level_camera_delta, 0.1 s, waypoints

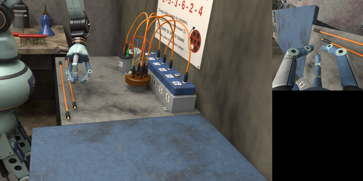R -205 444 1019, 8 72 -69, 6 69 73, 25, tips 0 -20 147, 18 10 147, -18 10 147. Base. Camera 552, 4 42 91, 100 -8 0

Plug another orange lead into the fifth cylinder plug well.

R495519494492495503499t500500500i500500500m500500500 B500500500
